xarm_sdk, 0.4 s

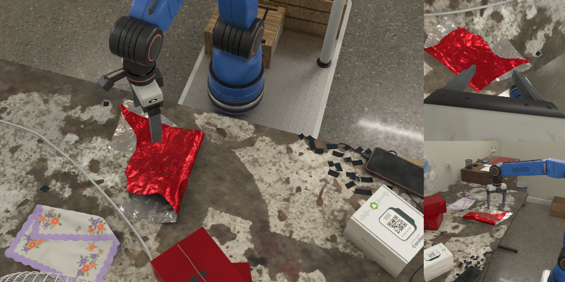R 840 -147 830, 0 -2 -100, -73 -68 2, 108. Camera 1545 245 1914, -53 -17 -83, -30 95 0
arm.set_servo_cartesian([839.7, -146.9, 829.5, 179.1, -0.7, -46.9])
arm.set_gripper_position(714)

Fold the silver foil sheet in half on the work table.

arm.set_servo_cartesian([868.6, -93.5, 830.8, 180.0, -0.7, -62.9])
arm.set_gripper_position(814)
